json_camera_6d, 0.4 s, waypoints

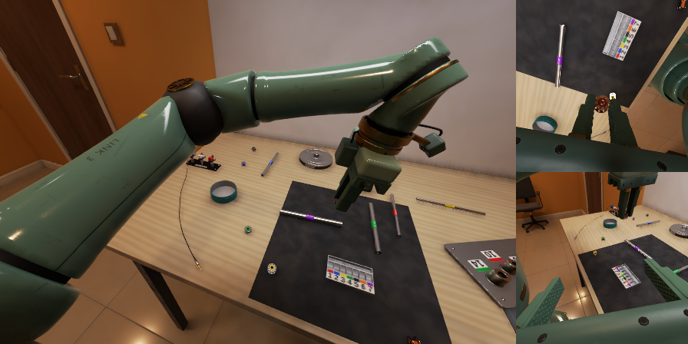R 284 175 191, -67 -10 73, 63 -60 49, 110. L 157 51 374, -16 77 62, -23 59 -78, 20. Base. Camera 470, 0 -81 -59
{"right": {"position": [0.284, 0.175, 0.191], "rotation": [-0.386, -0.795, -0.468, 0.631, -0.598, 0.495], "gripper": 0.110}, "left": {"position": [0.157, 0.051, 0.374], "rotation": [0.960, 0.265, -0.085, -0.231, 0.587, -0.776], "gripper": 0.020}, "base": [0.000, 0.000, 0.000]}

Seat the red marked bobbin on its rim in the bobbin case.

{"right": {"position": [0.285, 0.175, 0.190], "rotation": [-0.387, -0.794, -0.469, 0.630, -0.599, 0.494], "gripper": 0.110}, "left": {"position": [0.175, 0.081, 0.375], "rotation": [0.866, 0.498, -0.033, -0.348, 0.554, -0.756], "gripper": 0.016}, "base": [0.000, 0.000, 0.000]}
